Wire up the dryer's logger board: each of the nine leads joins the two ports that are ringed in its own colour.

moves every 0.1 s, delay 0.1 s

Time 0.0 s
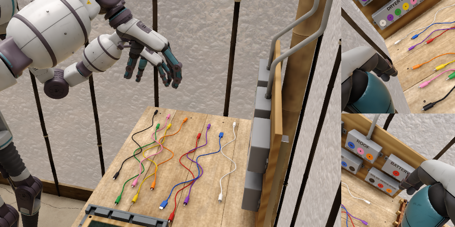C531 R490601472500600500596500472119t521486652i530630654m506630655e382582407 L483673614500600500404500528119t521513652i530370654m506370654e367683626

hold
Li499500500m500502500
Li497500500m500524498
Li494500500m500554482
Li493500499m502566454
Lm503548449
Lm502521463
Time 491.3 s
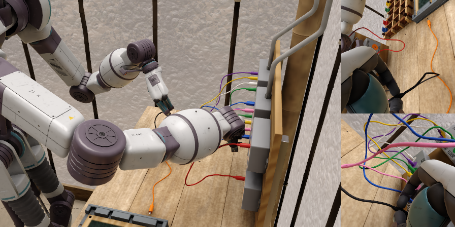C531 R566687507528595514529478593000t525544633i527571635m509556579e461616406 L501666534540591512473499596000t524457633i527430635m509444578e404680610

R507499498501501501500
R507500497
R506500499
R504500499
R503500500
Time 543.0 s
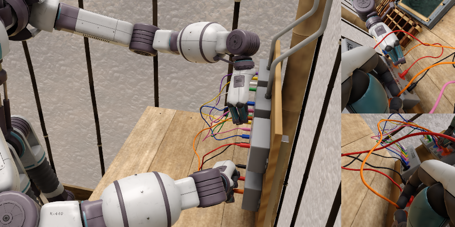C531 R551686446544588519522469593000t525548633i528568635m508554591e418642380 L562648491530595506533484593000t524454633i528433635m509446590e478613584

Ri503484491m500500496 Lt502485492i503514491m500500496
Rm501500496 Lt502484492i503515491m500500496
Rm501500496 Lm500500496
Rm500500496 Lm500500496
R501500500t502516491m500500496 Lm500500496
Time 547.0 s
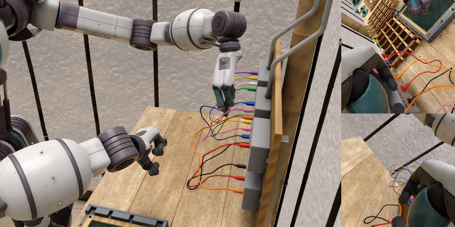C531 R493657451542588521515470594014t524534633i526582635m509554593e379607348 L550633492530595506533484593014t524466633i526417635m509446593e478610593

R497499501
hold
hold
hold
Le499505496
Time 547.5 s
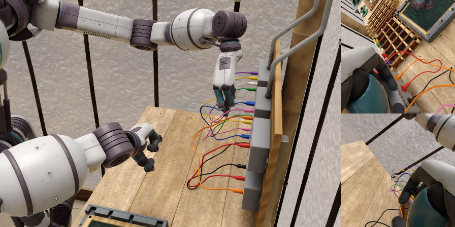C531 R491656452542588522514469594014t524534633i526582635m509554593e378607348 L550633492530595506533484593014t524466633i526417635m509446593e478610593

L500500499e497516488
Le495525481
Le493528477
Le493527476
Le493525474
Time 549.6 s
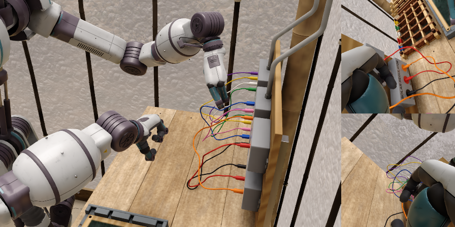C531 R492661468535592520540466585021t524529633i525587635m509554593e385622354 L542634498530595510491493599021t524471633i525412635m509446593e465638592

R488510490504518509500 L488508513496480499500
R489509491503518509500 L489508515496481498500
R488508492503518509500 L489509515496481498500
R488508492503517509500 L488510515496481498500
R488507492503516508500 L487509515495480498500
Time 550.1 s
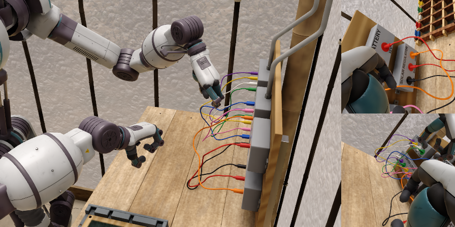C531 R486666464525595517569470566021t524529633i525587635m509554593e376624354 L536638505528595512458501591021t524471633i525412635m509446593e456648598

R491506493502512507500 L487510516495481497500
R494505496500508505500 L487511518495481496500
R498502498500504502500 L487512519495481496500
L486513519494481496500e469527504
R500500500 L486513520494481496500e464531497
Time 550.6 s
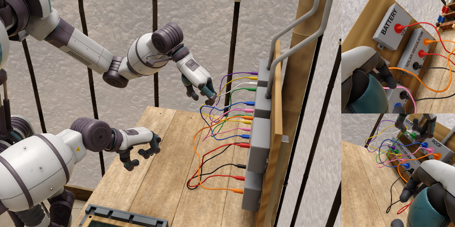C531 R483668462521596516579474556021t524529633i525587635m509554593e373627355 L530644514530595512431513571021t524471633i525412635m509446593e442659603

L485513521494482495500e463531497
L485514521494482495500e463527501
L484516522494482495500e463524504
L485514523494481494500e462522504
L484515523494481494500
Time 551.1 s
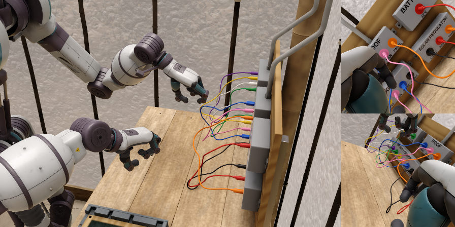C531 R483667462521596516579473556021t524529633i525587635m509554593e373627355 L523650525534594510414527543021t524471633i525412635m509446593e423673604

L484517523494482494500
L484517523494483493500
L483518525494482493500
L483518525494482493500
L483518525494482493500
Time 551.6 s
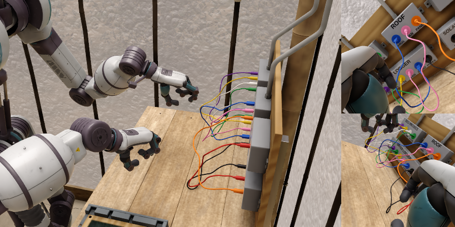C531 R483668462521596516579474556021t524529633i525587635m509554593e373627355 L515659538541591510409540511021t524471633i525412635m509446593e401683604

L483518525494483493500
L483519524494483493500
L485517523494484493500
L489513518496487495500
L493509511498492497500
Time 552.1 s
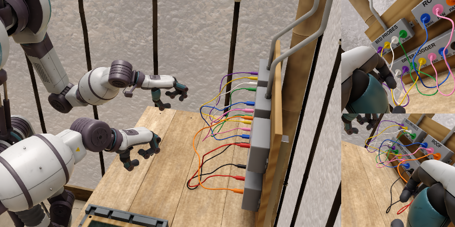C531 R483668462521596516579474556021t524529633i525587635m509554593e373627355 L507666550548587512415549481021t524471633i525412635m509446593e379689600

L497505505499496499500
hold
hold
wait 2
R507496499499498500500t500502500i500498500
R517491498498496499500t500505500i501495500
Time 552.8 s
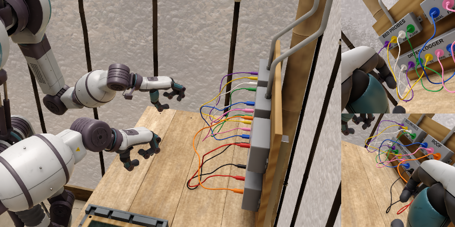C531 R483668462521596516579474556021t524529633i525587635m509554593e374627355 L507667551548587513416550478021t524471633i525412635m509446593e376689599

R531485497496492497500
R541481496496489496500i501495500
R547476495495488495500i500496500
R548475494495488495500t500501500
R547475494495487495500t500502500e540504513
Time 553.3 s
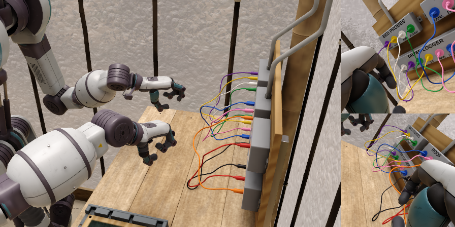C531 R501659459525596513567474569013t524534633i526580635m509554593e391626357 L507667551548587513416550478021t524471633i525412635m509446593e376689599

R548475495496487495500t500499500i500499500 Le501499503
R548476495495487495500t500505498i501493498m500500498
R548476494495488495500t500502500i500500501m499500500
R547477494495488496500t500504499i500497499m500500499 L500501500500500500500
R546478494495488496500t500499501i500504501m500500501
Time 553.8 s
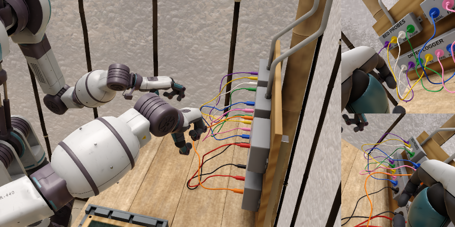C531 R525647456529595511548476584007t524538633i526577635m508554592e412627366 L507667551548587513416550478021t524471633i525412635m509446593e377689600

R545480495495489495500i500502500
R542485496496491495500
R538493496497493497500
R532499496497495498500
R522504497
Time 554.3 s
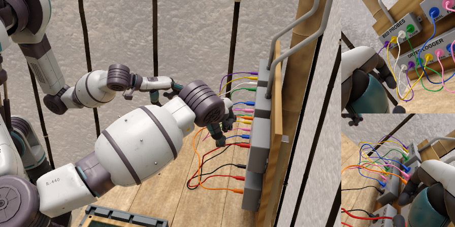C531 R546639454533594510531479593009t524537633i526579635m509554592e429626376 L507667551548587513416550478021t524471633i525412635m509446593e377689600

R513506499
hold
R501501500
hold
hold
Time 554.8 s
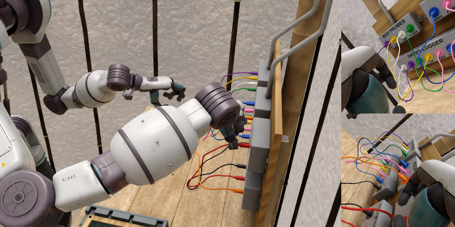C531 R551641453534594509530480593009t524537633i526579635m509554593e432626378 L507667551548587513416550478021t524471633i525412635m509446593e377689600

hold
hold
hold
R501501500
hold
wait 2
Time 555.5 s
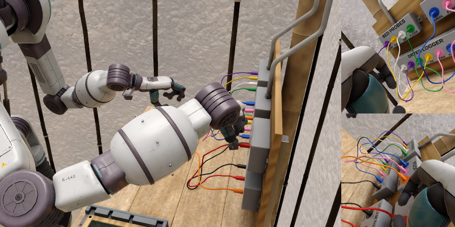C531 R552641453534594509530480593009t524537633i526579635m509554593e432626378 L507667551548587513416550478021t524471633i525412635m509446593e377689600

R500503500
R501506501
R502511502501499499500
R503514502
R503515502
R502512502
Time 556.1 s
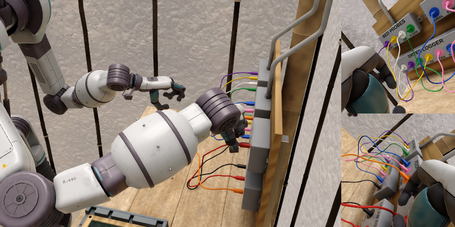C531 R552646454535593510529479593009t524537633i526579635m509554593e431629379 L507668551548587513416550478021t524471633i525412635m509446593e377689600

R501508502
R500506501
R500503501
hold
hold
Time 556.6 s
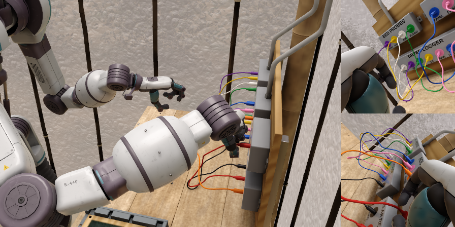C531 R553649454535593510529479593009t524537633i526579635m509554593e431630380 L507667551548587513416550478021t524471633i525412635m509446593e377689600

hold
Rt500504500i500497500
Rt500506500i500495500
hold
Ri501495500
Rt500502500i501495500
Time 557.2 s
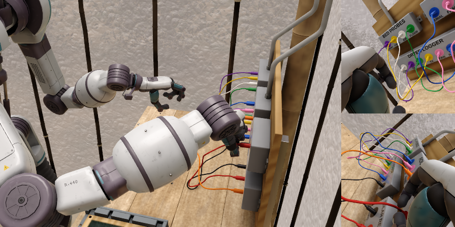C531 R553649454535593510529479593001t524543633i527574635m509554593e431630380 L507667551548587513416550478021t524471633i525412635m509446593e377689600

Rt500502500i501495500
Rt500503500i500495500
Rt500504500i500495500
Rt500504500i501495500
Rt500500499i500499499
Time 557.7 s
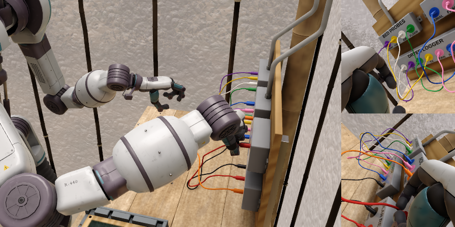C531 R553649455535593510529479593000t524546634i528567636m509554593e431630380 L507667551548587513416550478021t524471633i525412635m509446593e377689600

Rt500507496i501493496m500500498
Rt501514493i502487492m500499496
Rt502518491i503483490
Rm500500496
Rm500500496
Rt501512494i501488494m500500496
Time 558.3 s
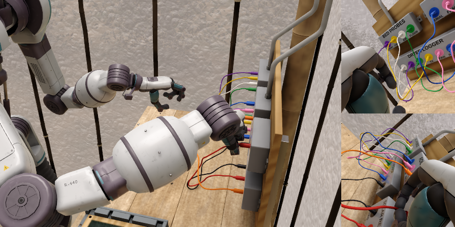C531 R553649454535593510529479593000t525548633i529565635m509554588e431630380 L507667551548587513416550478021t524471633i525412635m509446593e377689600

Rt500508496i500492496m500500496
Rm500500496
R504500499t501510495i502490495m500500496
R508501497t502512494i502489494m500500497
R511501496t502514493i503487493m500501498
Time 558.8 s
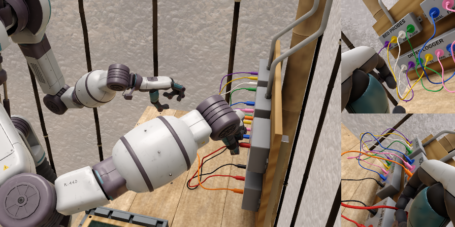C531 R553649455535593510529479593000t524547633i528565635m509554581e431630380 L507667551548587513416550478021t524471633i525412635m509446593e377689600

R513501494t502515492i503486491m500502498
R516502493t502517491i503485490
R518502492i503485491
R518502491t502517492
R517503490
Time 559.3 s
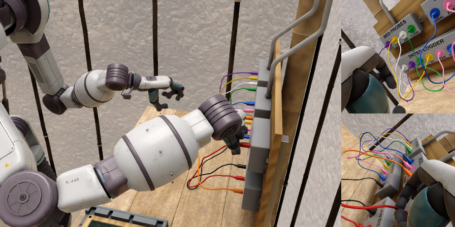C531 R554649455535593510528479594000t526547632i529565634m509556579e433630382 L505667551548587513416550478021t524471633i525412635m509446593e376689600

R515506492
R515506494
hold
R515505493
hold
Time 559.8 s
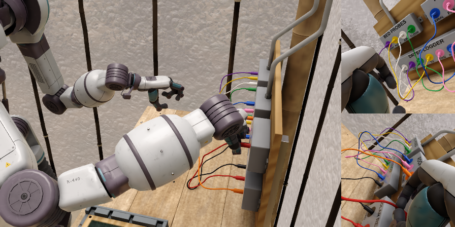C531 R555648454535593510529479593000t527547632i529566634m509556579e433630382 L505667551548587513416550478021t524471633i525412635m509446593e376689600

hold
R515506492
hold
R514507492
R514508491
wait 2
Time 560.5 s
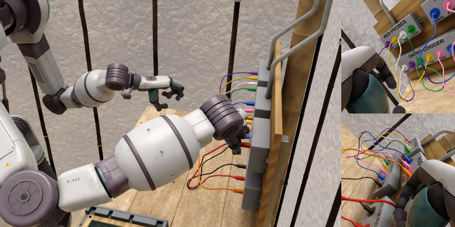C531 R555649454535593510528479593000t527547632i529566634m509556579e433630382 L506667552548587513416550478021t524471633i525412635m509446593e376689600

hold
R507503496
R501500499t499511495i502490495m500499503
R501500500t498501499i500502499m500500507
R501500500t498493500i498509500m500497510
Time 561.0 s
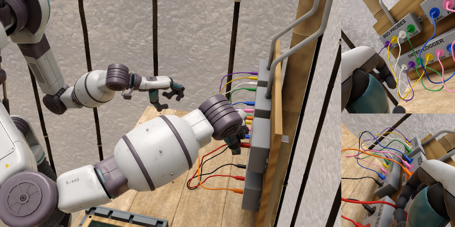C531 R554648454536593510529479593000t526547633i531566635m509555580e432630381 L507667551548587513416550478021t524471633i525412635m509446593e377689600

R499496500t497492501i495510500m500499510
R496490500t497491502i496510501m500500507
R488483500t499496501i498504501
R481478501t500499500i500501500 L500500500
R476475509499500500500t500501500i500498500e492489487
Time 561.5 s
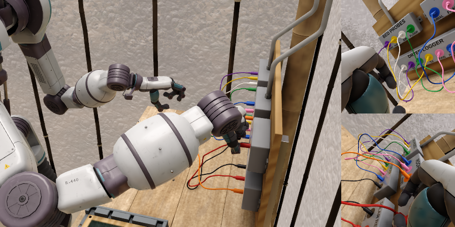C531 R551644454535593510529479593008t524538634i526578636m509554592e430628378 L507667551548587513416550478021t524471633i525412635m509446593e377689600

R476477519498500500500
R488484534497500500500i500499500
R502494542496500499500
R513498547495500499500
R516500546495500499500
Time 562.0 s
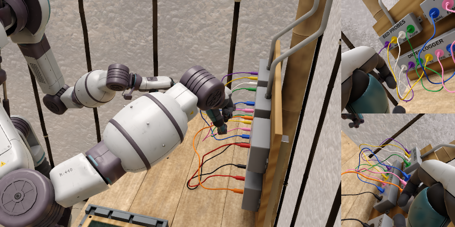C531 R546636468536593505529483594006t524539634i526577636m509554592e436626382 L506667551548587513416550478021t524471633i525412635m509446593e377689600

R515499546495500499500
R514500545495501498500
R514499545495501498500
R514500544495500498500
R516502541495500498500
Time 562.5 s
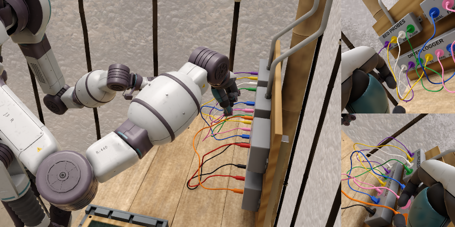C531 R554636490538593497530491595006t524539634i526577636m509554592e451625398 L507667551548587513416550478021t524471633i525412635m509446593e377689600

R518503537496500498500
R519508527497500499500
R519510516498500499500
R515511505
R510507500
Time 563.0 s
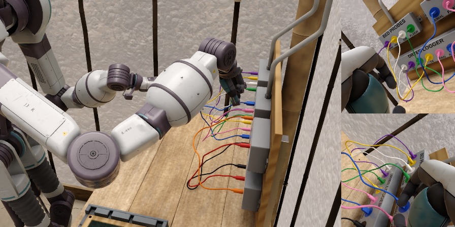C531 R563639504539592491530497595006t524539634i526577636m509554592e460625411 L507667551548587513416550478021t524471633i525412635m509446593e377689600

hold
R501501499
R500500500
hold
hold
R501503500i500499500
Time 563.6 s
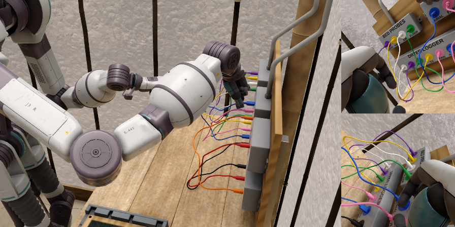C531 R565640504540591491530496595006t524539634i526577636m509554592e460625411 L507667551548587513416550478021t524471633i525412635m509446593e377689600

R501507500t501504498i501496498m500500499
R502513500499501500500t500501500i500498500m500500501
R503516500t501503499i501497499m499500500
R503516501t501507497i501493497m500500497
R502513501t500500501i500501500m500500501
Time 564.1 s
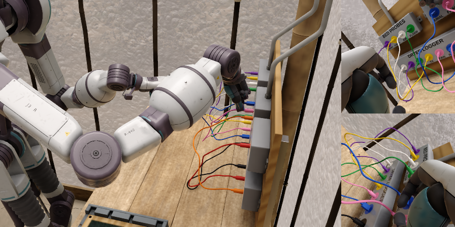C531 R566645503540591490531497595002t524542633i527574635m508554592e459627412 L507667551548587513416550478021t524471633i525412635m509446593e377689600

R501509500t499498501m500500501
R501505500t499496502
R500503500
hold
hold
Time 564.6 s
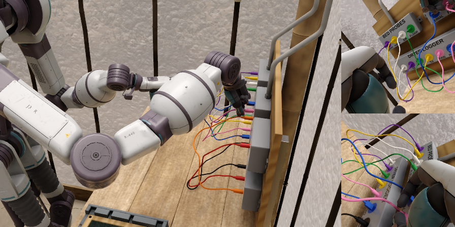C531 R566649504540591490530497595003t524542633i527575635m508554593e459628412 L507667551548587513416550478021t524471633i525412635m509446593e377689600

hold
Rt501503500i500499500
Rt500506500i500496501
hold
R500501500t500504500i500495500
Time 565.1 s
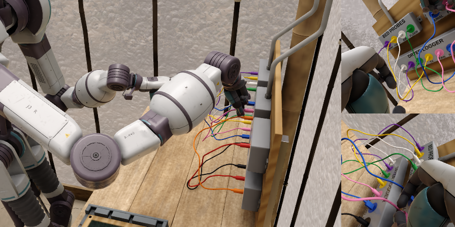C531 R566649504540591490530497595000t524546633i527572636m508554593e459628412 L507667551548587513416550478021t524471633i525412635m509446593e377689600

Rt500503500i501494500
Rt500498500
Rt500499499i500499499
Rt501507497i501493496m500500498
Rt502514493i502488492m500499496
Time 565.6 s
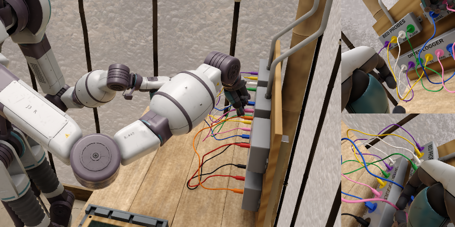C531 R566649504540591490530497595000t524547633i527568635m508554592e458628412 L507667551548587513416550478021t524471633i525412635m509446593e377689600

Rt502518491i503484490
R501500500t502515492i503486492m500500496
R504500498t502514493i503487493m500500496
R508501497t501510495i501490495m500500496
R511501495t501511495m500500496
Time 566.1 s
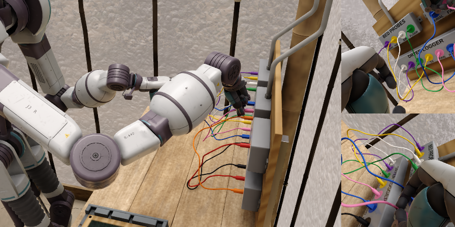C531 R566649504539591490530497595000t524548633i528567635m508554586e459628413 L506667551548587513416550478021t524471633i525412635m509446593e377689600

R513501494t501509496i502492496m500500496
R514500493i502491495
R515500492t501510495m500501498
R514502492t500511495i501490495
R513504491m500501500
